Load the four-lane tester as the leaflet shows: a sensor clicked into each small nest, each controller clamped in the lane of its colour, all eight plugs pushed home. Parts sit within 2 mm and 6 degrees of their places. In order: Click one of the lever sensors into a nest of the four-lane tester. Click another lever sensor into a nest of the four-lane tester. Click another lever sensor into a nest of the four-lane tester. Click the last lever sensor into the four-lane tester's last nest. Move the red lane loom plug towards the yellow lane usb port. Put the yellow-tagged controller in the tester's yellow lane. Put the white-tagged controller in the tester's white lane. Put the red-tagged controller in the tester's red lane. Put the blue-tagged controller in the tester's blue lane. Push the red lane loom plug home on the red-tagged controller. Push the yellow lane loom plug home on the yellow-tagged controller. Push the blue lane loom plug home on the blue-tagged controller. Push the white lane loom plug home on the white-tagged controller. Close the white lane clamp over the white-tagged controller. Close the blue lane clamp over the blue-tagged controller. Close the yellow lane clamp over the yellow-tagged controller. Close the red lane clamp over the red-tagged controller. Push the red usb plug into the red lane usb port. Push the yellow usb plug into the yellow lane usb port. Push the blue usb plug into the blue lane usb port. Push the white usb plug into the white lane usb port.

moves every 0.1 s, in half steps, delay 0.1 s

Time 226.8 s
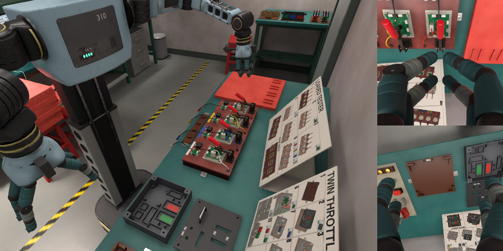C539 R433593312500600500559500580112t519434631i519566631m481566631r481434631e357548324 L560619480514599493545500589010t518514631i519487631m481487631r481513631e497548534

L396588522506500511500
L386594525505500513500
L384596526507500514500
L384596524507500514500
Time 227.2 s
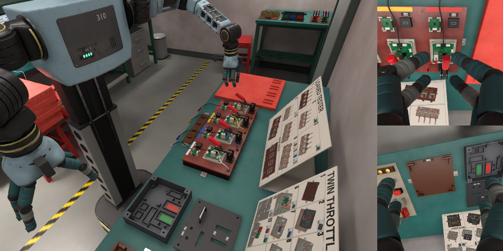C539 R433593312500600500559500580112t519434631i519566631m481566631r481434631e357548324 L543634483508600496545500589027t518522631i519478631m481479631r481522631e492548538

L386596525507500514500
L386596525505500515500
L386594525505500515500
L391590524505500513500
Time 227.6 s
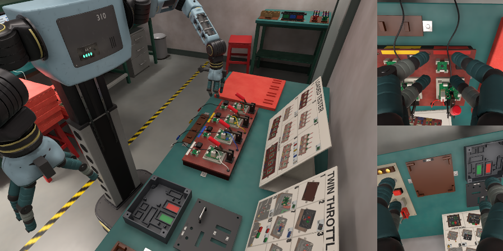C539 R433593312500600500559500580112t519434631i519566631m481566631r481434631e357548324 L525650487500600500545500589027t518522631i519478631m481478631r481522631e492549538

L407576520506500511500
L427558515505500509500
L454534512
L476518505
